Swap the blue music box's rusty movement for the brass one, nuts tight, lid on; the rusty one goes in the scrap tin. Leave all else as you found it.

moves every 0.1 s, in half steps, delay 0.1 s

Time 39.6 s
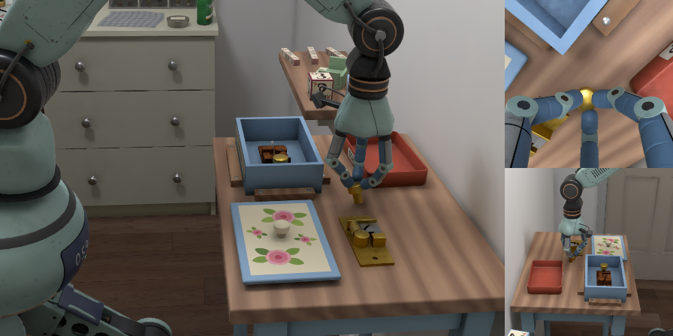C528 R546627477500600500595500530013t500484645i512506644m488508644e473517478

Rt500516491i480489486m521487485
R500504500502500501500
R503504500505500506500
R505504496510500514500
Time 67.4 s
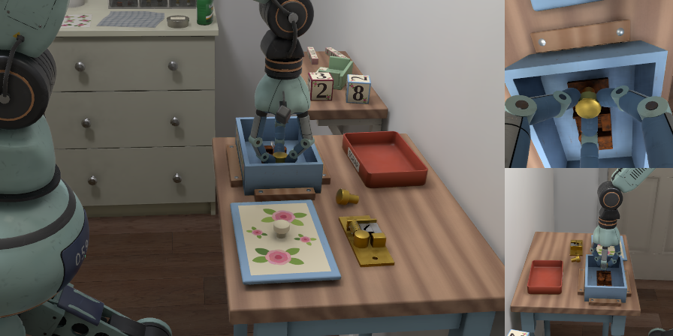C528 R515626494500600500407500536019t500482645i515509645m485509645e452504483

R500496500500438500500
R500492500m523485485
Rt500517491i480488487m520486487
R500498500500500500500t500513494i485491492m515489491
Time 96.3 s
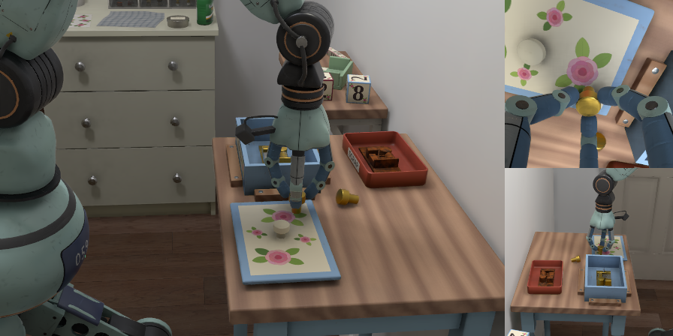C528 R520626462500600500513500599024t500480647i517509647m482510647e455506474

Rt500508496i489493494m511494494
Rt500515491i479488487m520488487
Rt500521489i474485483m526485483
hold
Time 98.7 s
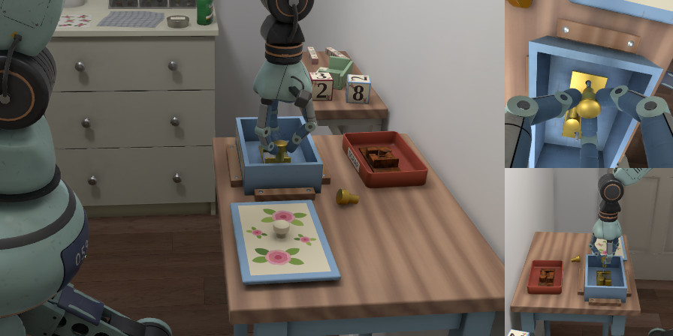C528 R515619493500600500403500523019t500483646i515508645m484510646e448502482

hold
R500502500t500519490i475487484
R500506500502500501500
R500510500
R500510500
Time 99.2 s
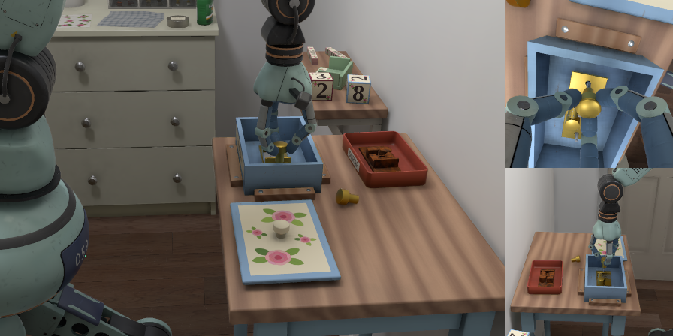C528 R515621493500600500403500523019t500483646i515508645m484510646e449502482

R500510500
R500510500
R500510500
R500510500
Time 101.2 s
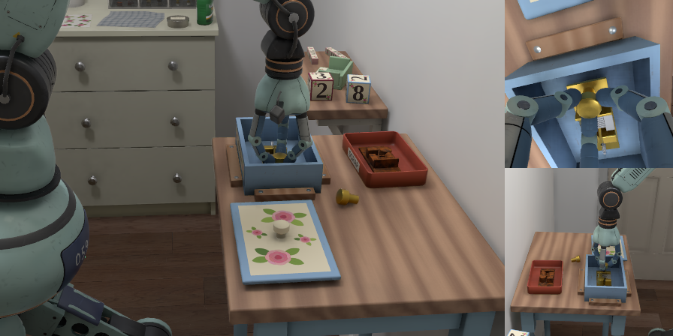C528 R514625493500600500436500577019t500483646i515508645m484510646e451504482

R502500501500612500500
R502500501500612500500
R500500500501610498500
R500500500501612498500
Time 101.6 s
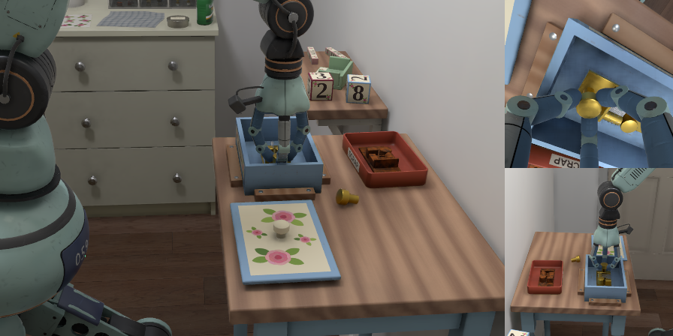C528 R514626493500600500514500599019t500483646i515508645m484510646e451504482

R500500500501612498500t500514493i480490489m519488489
R500500500500612500500t500505498i493496497m507496497
R500500500500606500500t500499500i501500500m499500500
R500502500500564500500t500497500i502501500m497501500
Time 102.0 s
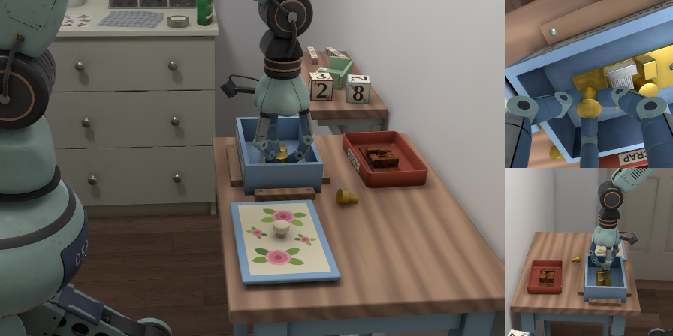C528 R514625494500600499583500555020t500482646i515509646m484510646e452504483

R500502500500514500500t500496500i503502500m497501500
R500502500500458500500
R500500500500412500500t500498500
R500498500500392500500t500498500i502502500
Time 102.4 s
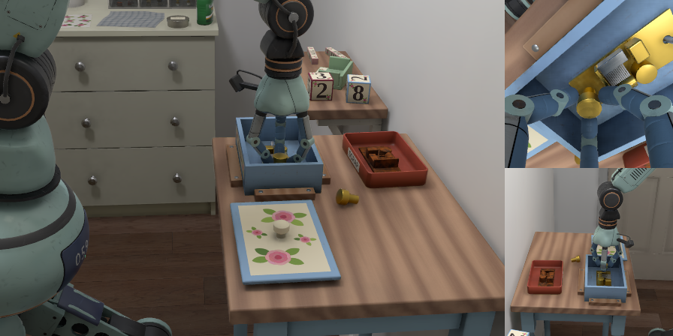C528 R514626494500600500580500560027t500478646i519510646m481512646e452504482

R500500500500390500500m499500500
R500500500499390502500t500498500i502501500
R500500500499390502500m498501500
R500500500500388500500i501501500
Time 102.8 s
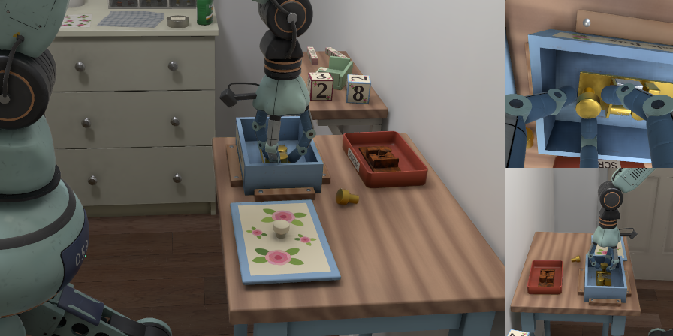C528 R514626494500600500510500600031t500477646i520512646m480512646e452504482

R500500500500388500500
R500498500499388502500
R500500500499390502500t500503501i497498501m503498501
R500500500500388500500
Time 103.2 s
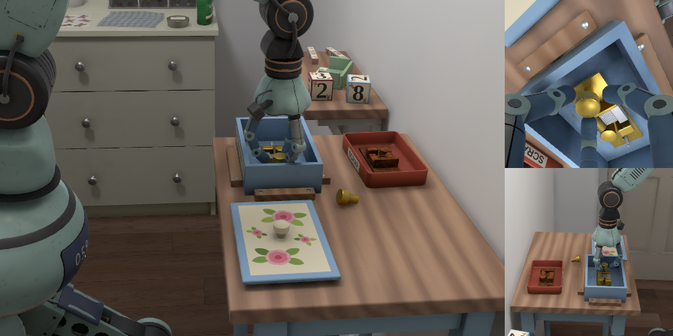C528 R514625494500600500433500574033t500476646i521512646m479513646e452504482

R500500500500394500500t500504500i496498500m504498500
R500500500500436500500t500505500i495497500m505497500
R500500500t500504499i495497498m505497498
Rt500510496i488493494m512493494
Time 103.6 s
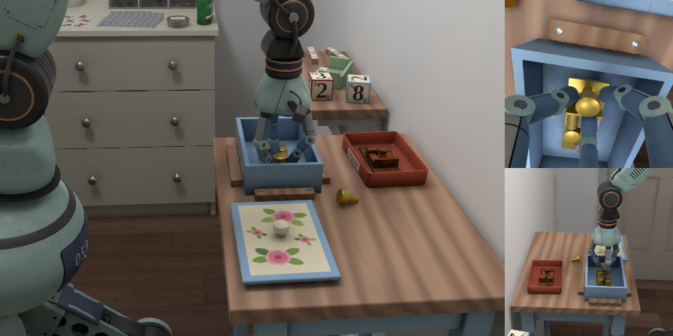C528 R515625494500600500403500523024t500480647i517510647m483510647e452504482

Rt500516492i481488488m519489488
R499500502500508500500t500517491i480488487m520488487
R499498502500546500500t500515492i482489489m518490489
R500498500500588500500t500514493i483490490m516490491
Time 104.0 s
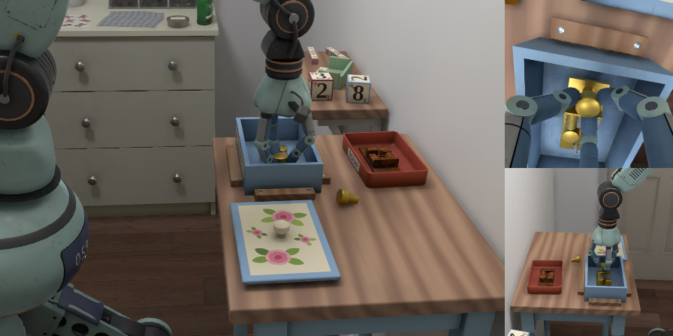C528 R514626494500600500404500529020t500481646i515509646m485509646e452504482

R500498500500608500500
R500498500500610500500t500515493i482489489m517489490
R500498500501610498500
R500498500501610498500
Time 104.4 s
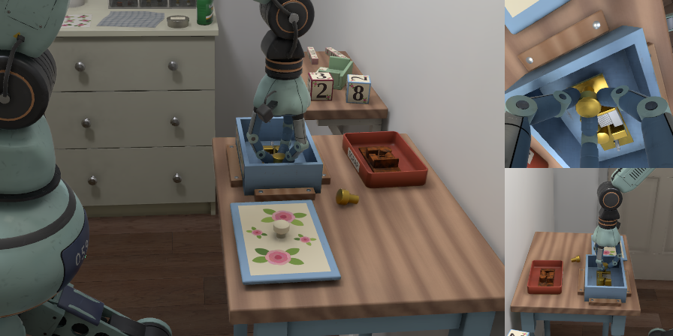C528 R515626494500600500454500589020t500482646i515509646m485509646e452504482

R500498500500612500500t500514493i483490490m516489490
R500498500500610500500
R500498500500612500500
R500498500501614498500t500511495i487492493m512492493
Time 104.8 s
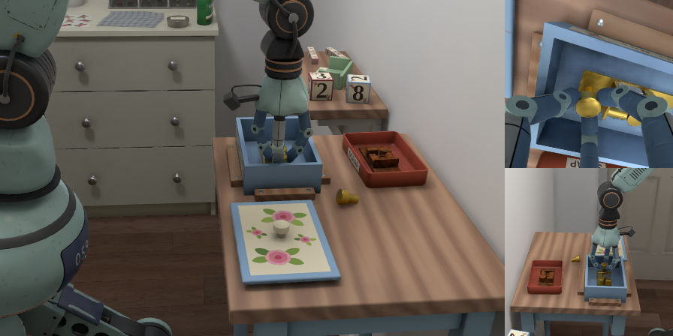C528 R515626494500600500535500594020t500482646i515509646m485509646e452504482

R499498502501610498500t500504498i495497498m504497498
R499498502500602500500t500499500i501500500m499501500
R500498500500564500500t500497500i503502500m498502500
R498498499500516500500t500496500i504502500m497502500
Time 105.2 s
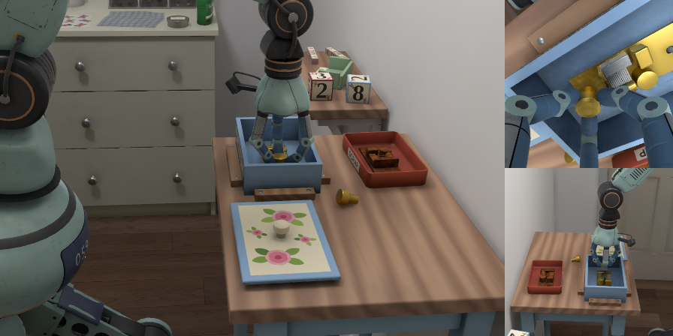C528 R515626494500600500590500543023t500480646i516510646m483510646e452504483

R498500499500458500500
R500500500500412500500t500499500
R500500500500392500500t500499500i502501500m498500500
R500500500499388502500m498500500
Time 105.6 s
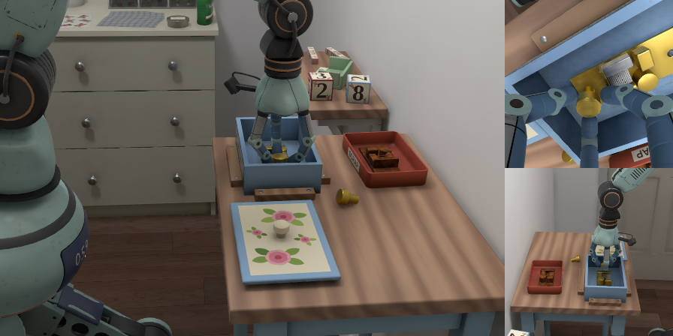C528 R514625494501600500567500574029t500477646i519511646m481512646e451504482

R500500500499388502500
R500500500500390500500t500499500
R500500500500388500500
R500500500499388502500
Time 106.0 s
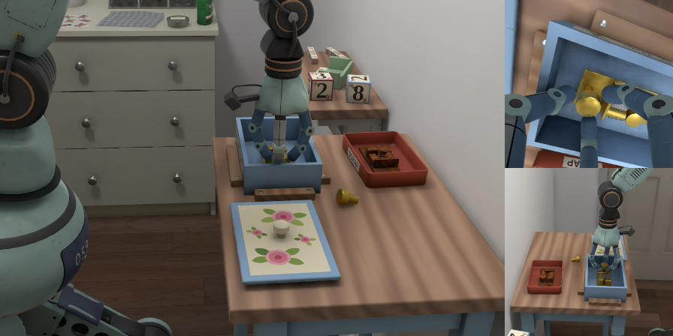C528 R514625494500600500489500599032t500476646i521512646m479512646e451504482

R500500500499390502500
R500500500500388500500t500504500i496498500m504498500
R500500500500388500500
R500500500500398500500t500504500
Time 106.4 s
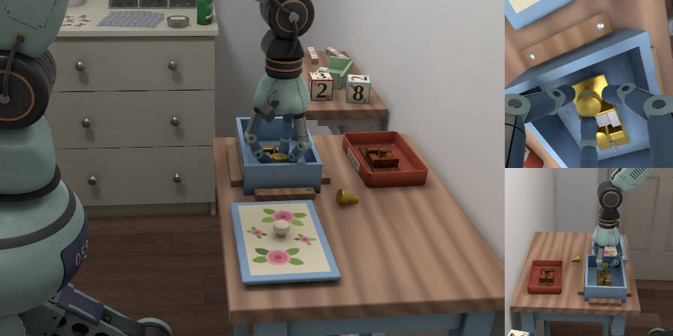C528 R514625494500600500419500559029t500477646i519511646m481511646e452504482

R500500500500434500500t500504500i496498500m504498500
R500500500500478500500t500502500i500499500m501499500
Rt500504498i494496497m506497497
Rt500508496i489493494m511494494
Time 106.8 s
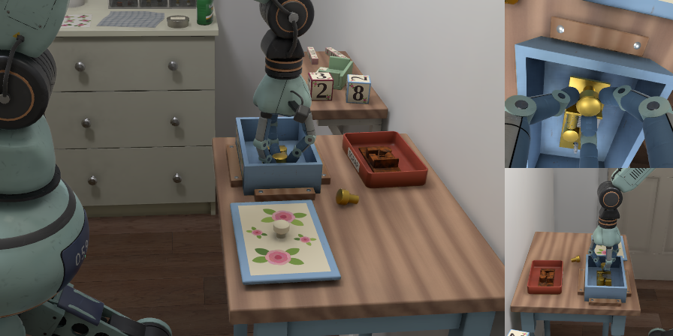C528 R514625494500600501403500523023t500480647i517511647m483509647e452504482

R500500500500508500500t500509495i487492493m512493493
R500500500500546500500i488492494
R500498500500588500500
R500498500500608500500t500509496i488492493m512493494
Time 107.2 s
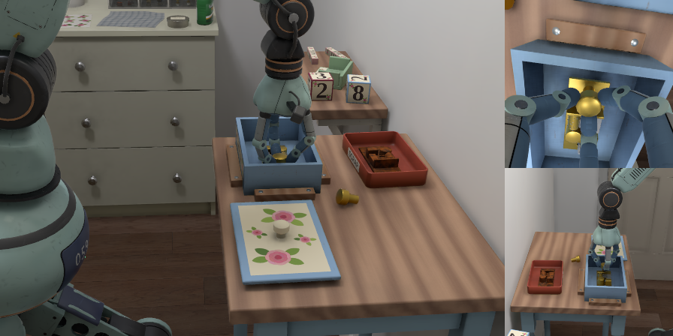C528 R514626494500600500411499545021t500481645i516510646m485509645e452504482

R500498500501610498500t500511495i486491492m514493493
R500498500501612498500t500512495i484490491m515492492
R500498500500610500500t500513494i484490490m516491491
R500498500500612500500
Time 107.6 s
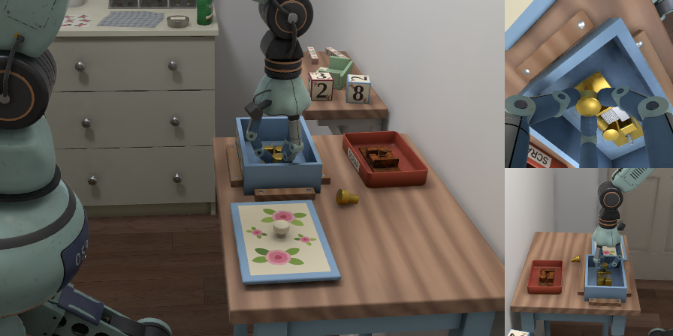C528 R514626494500600501473500596020t500481646i515509646m485508645e452504482

R498498499500612500500
R498498499500610500500
R499498502500612500500t500510496i488492494m512493494
R499498502501612498500t500503499i496497498m504498498
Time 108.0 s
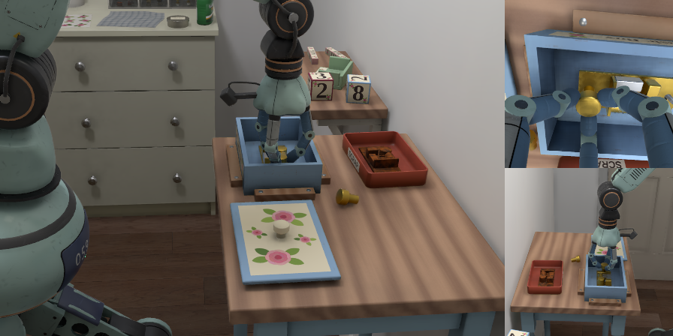C528 R515626494500600500553500585020t500481645i515509645m485508645e452504483

R497498500501604498500t500499500i501500500m499501500
R497500500500564500500t500497500i503501500m498502500
R499500502500516500500i503501500m498501500
R500500500500458500500
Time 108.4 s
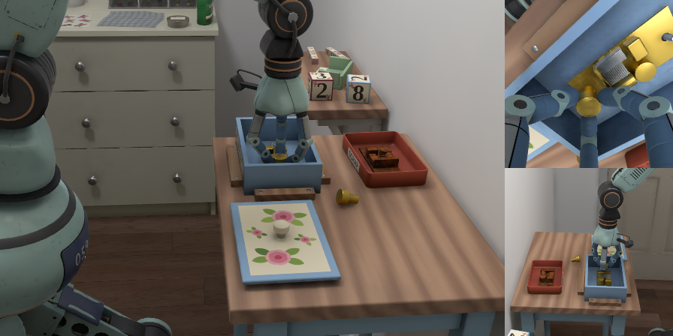C528 R514626494500600499591500541024t500480646i517510646m483510646e451504483

R500500500500412500500
R500500500499392502500
R500500500499388502500i501501500m499501500
R500500500500390500500t500499500m498501500
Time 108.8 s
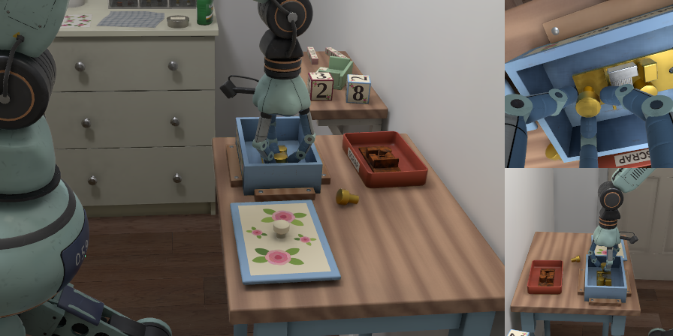C528 R514625494500600500549500587027t500478646i519511646m482510646e451504482

R500500500500390500500t500498500i502501500
R500500500499390502500t500498501m498501501
R500500500499390502500
R500500500500388500500i501500501
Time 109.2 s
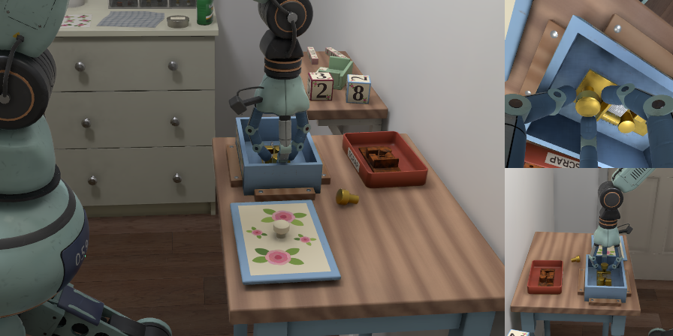C528 R514626494500600500469500595031t500476646i520512646m480511646e452504482

R500498500500388500500t500505500i497498501m505498500
R500500500499388502500
R500500500499398502500t500505500i496497500m505497500
R500500500500434500500m502499500
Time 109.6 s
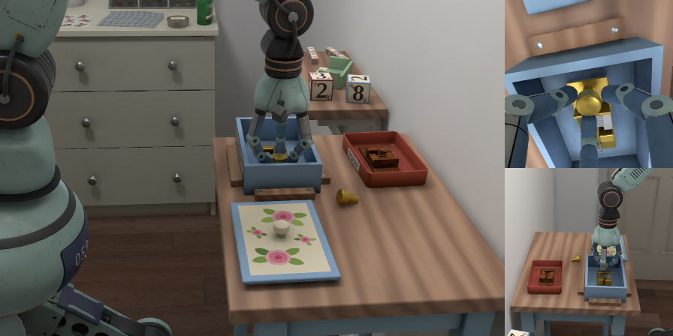C528 R514625494499600500409499541025t500480647i518511647m483510647e452504482

Rt500504498i494497497m505497497
Rt500510495i487493493m513493493
Rt500515492i481489489m519490489
R500500500500508500500i483490490
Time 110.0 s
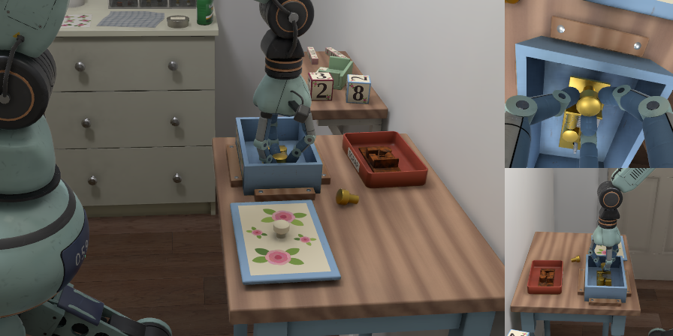C528 R514626494500600500403500523021t500481646i516510646m485509646e452504482

R500498500500546500500i483490490m517491490
R500498500500588500500
R500498500501606498500m516490490
R500498500501612498500
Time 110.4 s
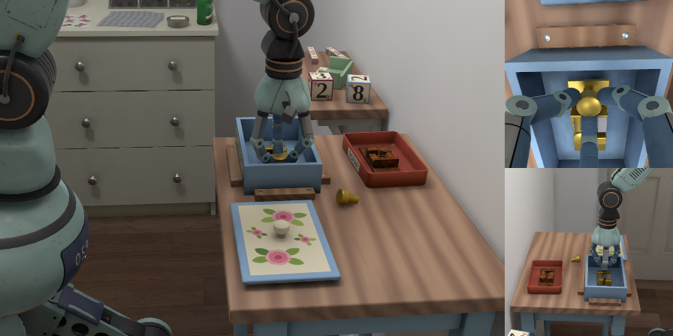C528 R515626494500600500422500562020t500482646i516509646m485509646e452504482

R500498500500612500500
R500498500500614500500
R499498502500612500500
R497498500500612500500
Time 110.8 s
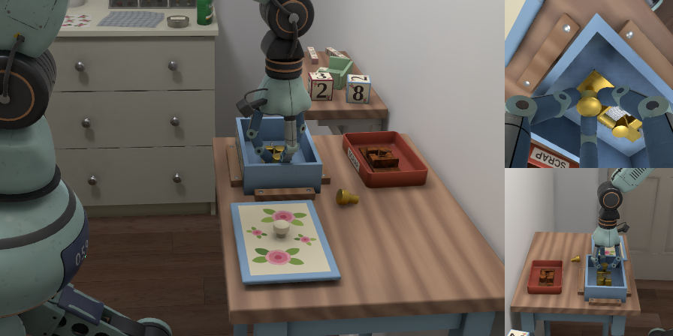C528 R515626494500600500494500600020t500482646i516509646m485508646e452504482

R499498502501610498500
R499498502501612498500t500510495i488493493m513493493
R499498502500612500500t500504499i496497498m505498498
R499498502500606500500t500499500i501500500m499501500
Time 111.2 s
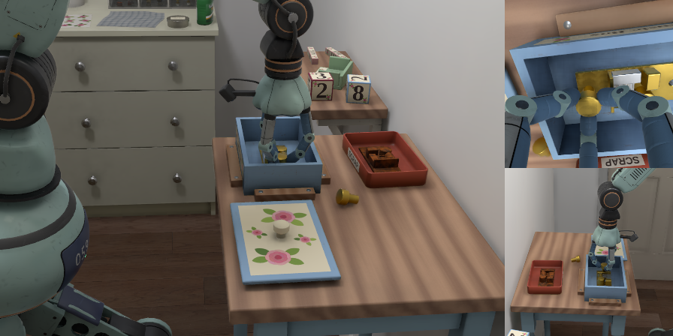C528 R515626494500600500569500572020t500481646i516509646m485508646e452504483

R499498502501566498500t500497500i503502500m498501500
R499500502501514498500t500496500i503502500m497501500
R500500500500458500500
R500500500499412502500t500499500
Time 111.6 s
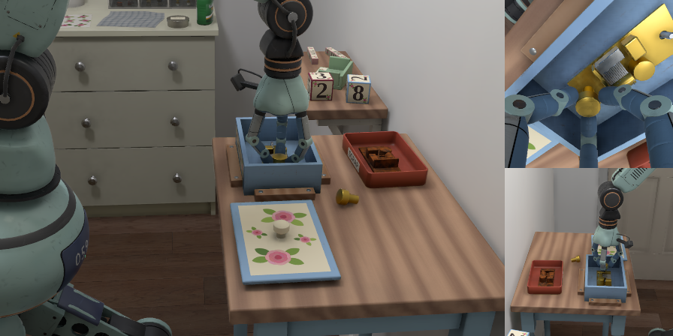C528 R514626494501600500589500545027t500478646i518511646m481510646e451504483

R500500500499392502500m499501500
R500500500499388502500t500499500i501501500m498502500
R500500500500388500500
R500500500500390500500i502501500
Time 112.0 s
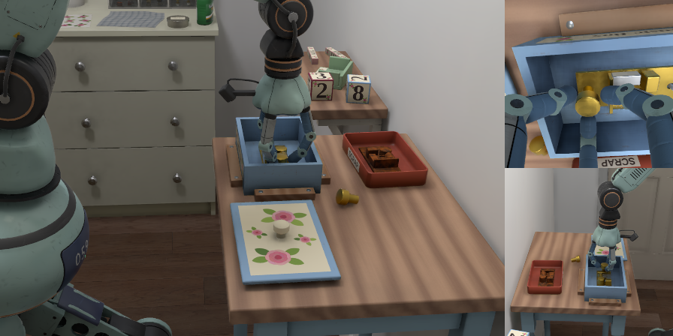C528 R514625494500600500531500595030t500477646i520511646m480511646e451504482

R500500500499388502500i501501501
R500500500499388502500
R500500500500388500500
R498500499500386500500t500504500i496497500m504498500
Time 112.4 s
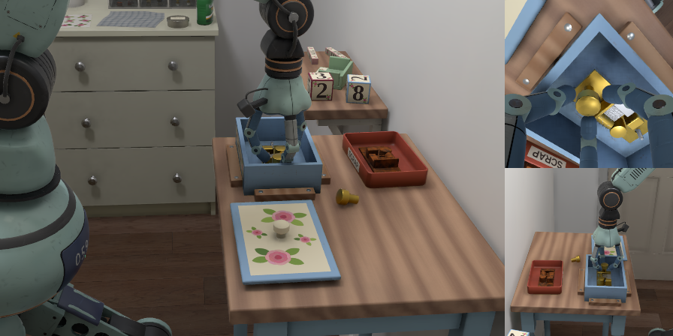C528 R514626494500600500450500587032t500476646i521513647m479512646e452504482

R500500500500388500500
R500500500500398500500t500504500i495497500m504498500
R500500500500434500500t500505500i496498500m504498500
Rt500503499i496497498m503498498
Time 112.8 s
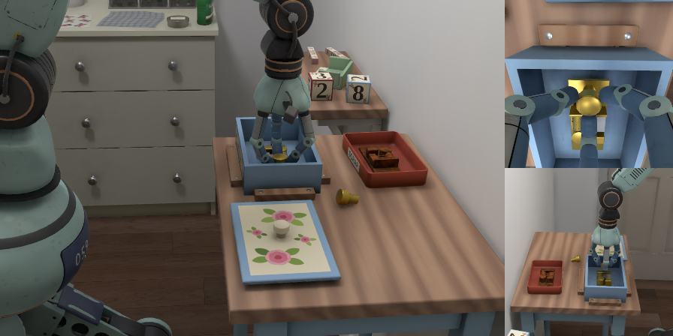C528 R514626494500600501404500527024t500480647i517510647m483510646e452504482

Rt500508496i490493494m509495495
R500500500t500510495i487491492m512493493
R500498500498508499500i488492493m511494494
R500498500500546500500m510494495
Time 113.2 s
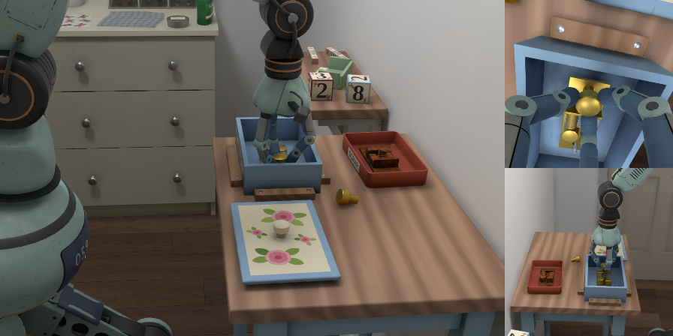C528 R514626494500600501403500524021t500481646i515510646m485509645e451504482

R500498500500588500500i489492494
R500498500500608500500i488492493
R500498500500612500500t500511495i486490492m512492494
R500498500501614498500t500513494i484490491m514491492
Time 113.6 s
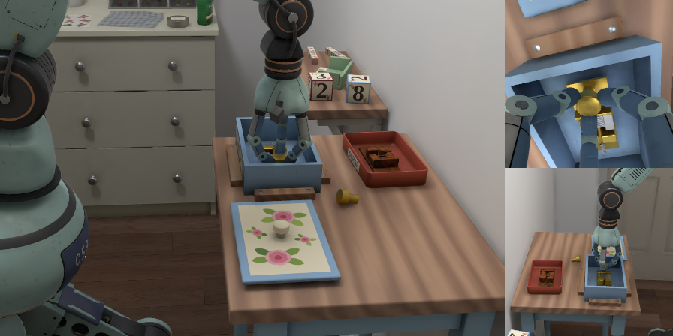C528 R514626494500600500436500577020t500481646i516509646m485509645e452504482

R500498500501612498500t500514493i484489490m515491491
R500498500500610500500
R500498500502610501500
R498498499501612498500
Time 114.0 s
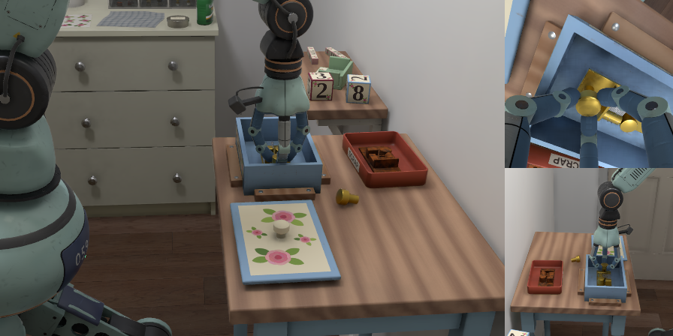C528 R515626494500600500514500599020t500481646i515509646m485509645e452504482

R497498500501612498500t500510495i488492493m511493494
R499498502500614500500t500503499i496497498m504497498
R499498502502604501500t500499500i501500500m499500500
R497498500500564500500t500497500i503501500m498502500
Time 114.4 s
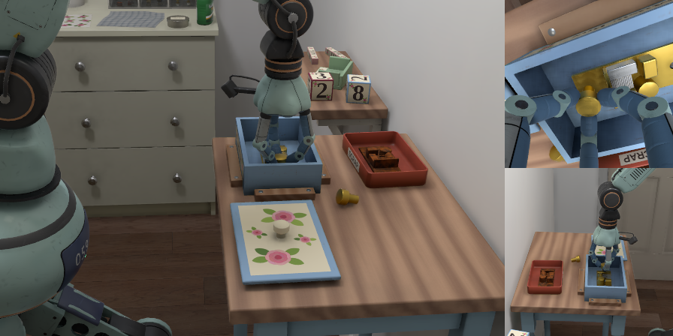C528 R515626494500600500583500556021t500481646i515510646m484509645e452504482

R497498500500516500500t500497500i503502500m498502500
R499500502500458500500
R500500500500412500500
R500500500500392500500i501500500
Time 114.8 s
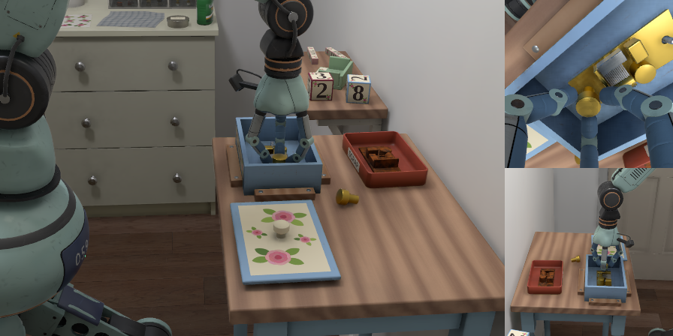C528 R514626494500600500581500559028t500478646i518511646m482511646e451504482

R500500500500388500500i501500500
R500500500499388502500t500499500i502500500m498501500
R501500498499390502500i502501500
R500500500500388500500m498501501
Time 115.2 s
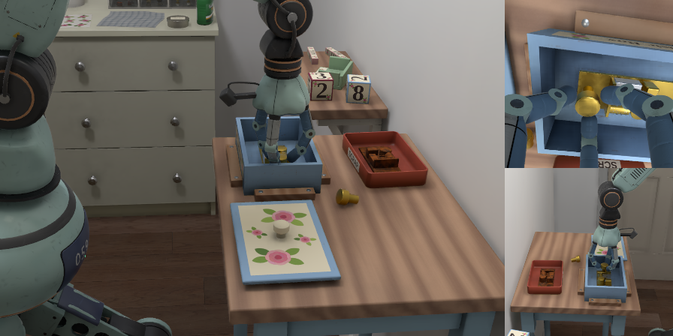C528 R514625494500600500521500598029t500477646i519511646m482511646e451504482

R500500500500388500500m498501501
R500500500498388499500t500499501
R500500500497388500500t500504500i497498500m504497500
R500500500499390502500m504497500
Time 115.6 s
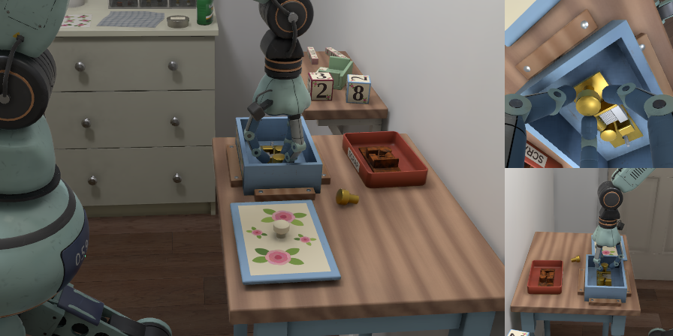C528 R514625494500600500432500574032t500476647i521512646m479512647e451504482

R500500500500398500500t500505500
R500500500500436500500t500504500i497498500m504498500
R500500500500476500500t500499500i497498500
R500500500t500499500i497498501m501500500
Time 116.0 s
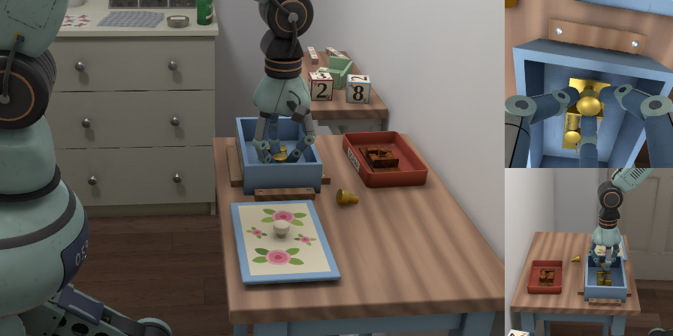C528 R514625494500600500403500523023t500481647i518510646m483509647e452504482

Rt500506498i495497498m507496497
R500500500500508500500t500512495i488493493m513493493
R500500500500546500500t500512495i487493492m514492492
R500500500500588500500i488493493
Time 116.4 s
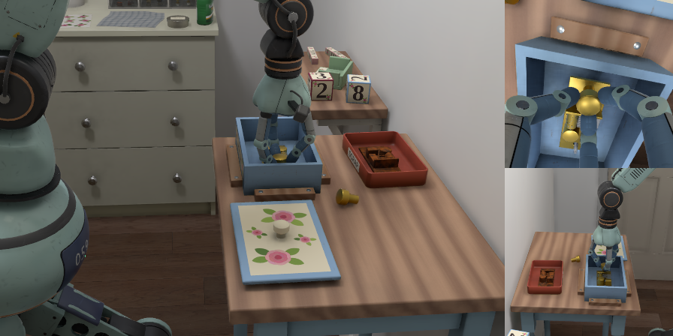C528 R514625494500600500404500529021t500482646i516509646m485509646e452504482

R500500500500606500500t500511495i487493493m513492492
R500498500501612498500t500513494i485492492m515491491
R500498500501612498500t500514493i483491490m517490490
R499500502500612500500t500515493m518490490
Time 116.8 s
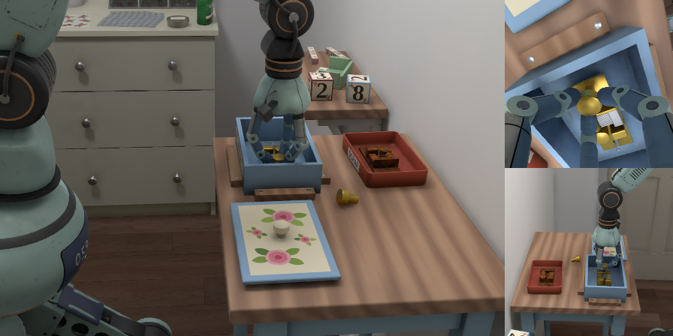C528 R515626494500600500454500589020t500482646i516509646m485509646e451504482

R499500502500610500500
R497498500501610498500
R497498500503610500500
R499500502503612500500t500511495i487493493m514493492
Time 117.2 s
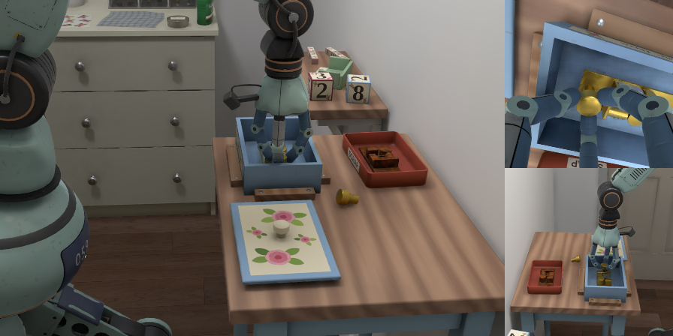C528 R514626494501600500535500594020t500482646i516509646m485508646e451504482

R499500502500610500500t500504499i496497498m505497498
R499498502500602500500t500499500i501500500m499500500
R499498502500566500500t500496500i503501500m498501500
R499500502500516500500t500495500i504502500m497502500
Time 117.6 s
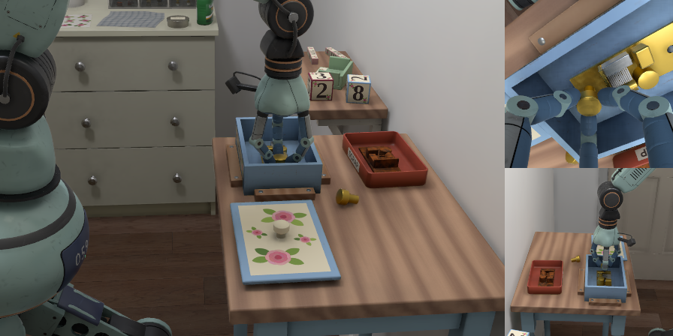C528 R514625494500600499590500543023t500481647i517510646m483509647e451504483

R499500502500456500500
R500500500500410500500t500498500i501501500
R500500500500394500500m498501500
R500500500500388500500i501500500
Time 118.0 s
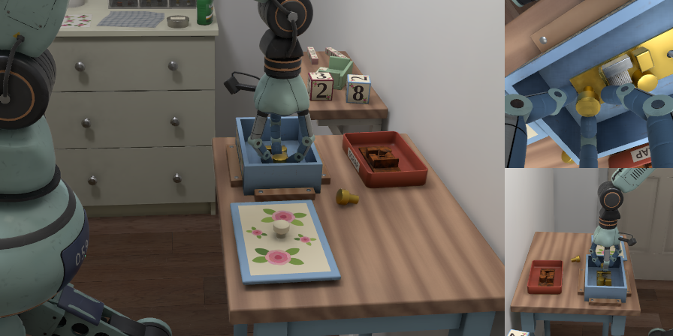C528 R514625494500600500567500574030t500477646i520511646m481511647e451504482

R500500500499388502500t500499500
R500500500499390502500i501501501m499501500
R502500501499388502500
R500500500500390500500
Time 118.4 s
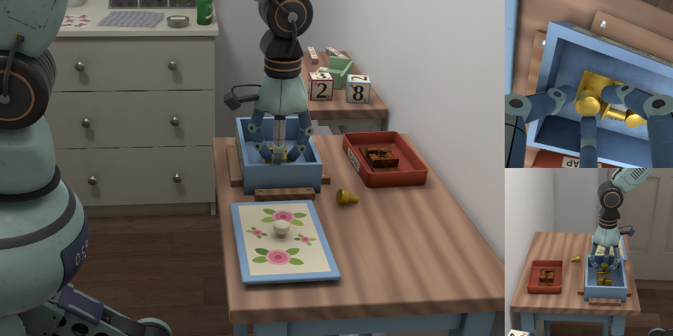C528 R514625494500600500489500599032t500476646i521512646m479512647e452504482

R500500500500388500500
R500500500500388500500t500505500i495497500m505497500
R500500500499388502500
R500500500499396502500i495497500
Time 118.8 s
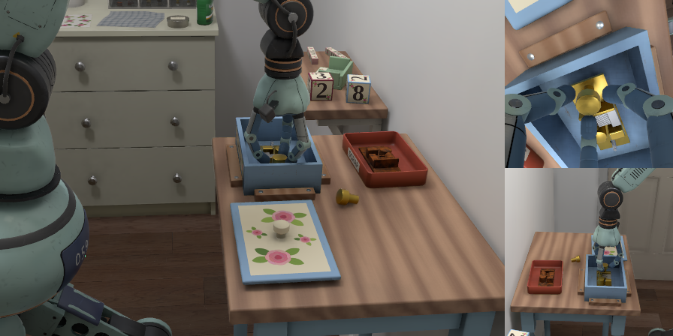C528 R514625494500600500419500559029t500478646i519511647m481511647e452504482

R500500500500434500500t500502500i498499500
Rt500505497i493495496m507496496
R500500500500496500500t500510495i486491492m513493493
Ri487491492
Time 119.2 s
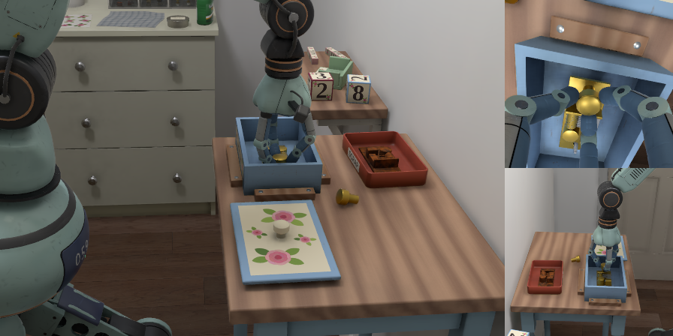C528 R514625494500600500403500523023t500480647i516511647m484509647e452504482

hold
R500498500500508500500m511494494
R500498500501548498500
R500498500501588498500
